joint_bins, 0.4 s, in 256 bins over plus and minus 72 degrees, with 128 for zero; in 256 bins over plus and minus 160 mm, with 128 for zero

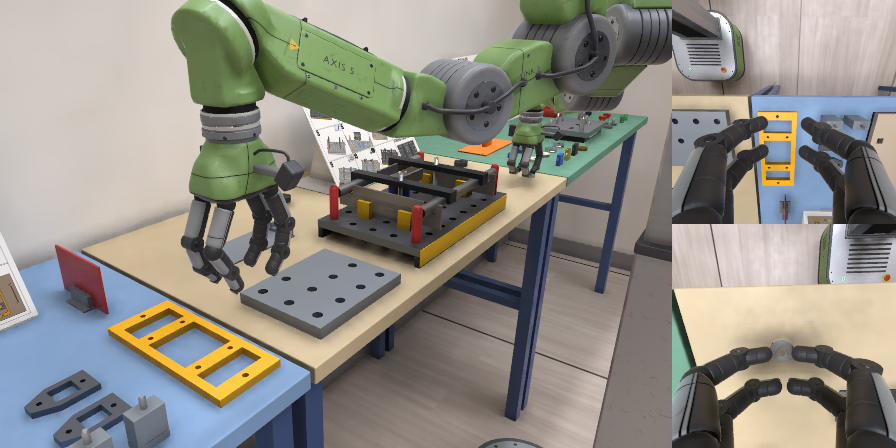R joints 50 -23 62 52 144 111 4, 323 -485 881, 0 0 -100, 0 100 0, 18, tips 18 -19 131, 18 15 131, -18 10 128, -18 -10 128. L joints 66 -12 73 52 63 -151 -94, 253 585 1048, 0 0 -100, 1 100 0, 36, tips 18 26 146, 18 -26 146, -18 -26 146, -18 26 146. Torso joints 837. Base. Camera -172 942 1322, 58 -72 -38, -78 -63 -1

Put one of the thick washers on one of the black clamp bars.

108 134 131 127 122 140 142 6 128 127 129 128 129 128 128 129 129 128 127 129 128 128 128 128 128 128 128 73 128 128 128 128 128 128 128 128 128 128 128 128 128 128 128 128
